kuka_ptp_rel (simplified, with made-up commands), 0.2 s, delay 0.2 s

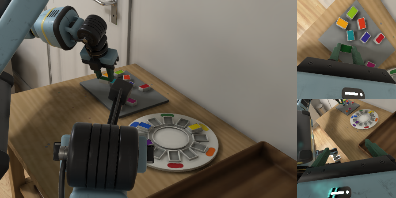R joints 105 56 -16 122 -57 90 -4, 388 -204 1088, 14 79 -60, 98 -19 -2, 110. L joints 141 74 -95 115 -107 99 92, 503 458 882, 25 33 -91, 81 -58 1, 35. Torso joints 262. Base. Camera 304 -690 1474, 26 83 -50, 96 -26 6

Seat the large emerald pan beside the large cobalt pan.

R: PTP_REL {A1 -0.21, A2 0.07, A3 0.05, A4 0.10, A5 -0.02, A6 -0.08, A7 -0.07}
L: PTP_REL {A1 1.34, A2 -3.52, A3 -1.41, A4 -1.29, A5 1.18, A6 -3.02, A7 -5.08}
L: GRIP(30.0)
SET_torso({t1 0.8})
